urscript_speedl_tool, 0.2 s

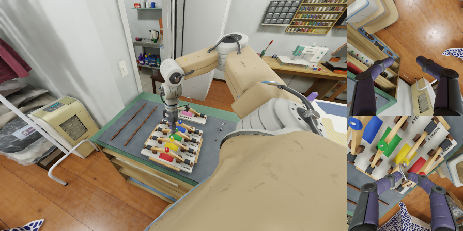R -8 468 394, 0 100 0, 27 0 -96, 11, tips 0 -15 146, 0 13 146. L -434 422 -31, 0 100 -1, -91 0 -42, 41, tips 0 29 146, 0 -29 146. Base. Head -48 43. Camera 650, 0 68 73, 100 0 0

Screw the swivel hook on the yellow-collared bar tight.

speedl(in_tool([0.000, 0.000, 0.000, 0.01, 0.00, 2.03]), a=5) # right
rq_move(227) # right
set_thumb([0.000, 0.000, 0.000]) # right
set_index([0.000, 0.000, 0.000]) # right
speedl(in_tool([0.000, 0.000, 0.000, 0.00, 0.00, 0.00]), a=5) # left
rq_move(172) # left
set_thumb([0.000, 0.000, 0.000]) # left
set_index([0.000, 0.000, 0.000]) # left
set_base([0.000, 0.000, 0.00])
set_head([0.00, 0.00])
